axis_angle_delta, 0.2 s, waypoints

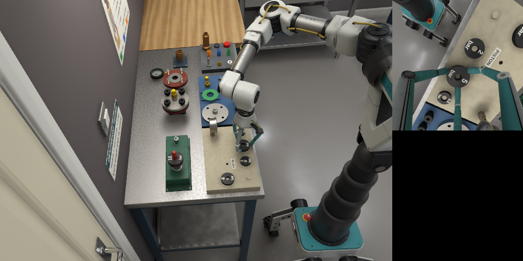R 422 -167 47, 0 0 -100, 100 2 0, 49, tips 0 -30 198, 27 17 199, -27 16 199. Base. Camera 565 634 1145, 3 -63 -78, -100 2 -6

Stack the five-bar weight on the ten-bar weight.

position: 1.3 0.5 3.4; gripper: 3.4; thumb: 0.0 1.8 -0.5; index: -2.4 -1.6 -0.8; middle: 2.5 -1.5 -0.9
base: 0.0 0.0 0.0
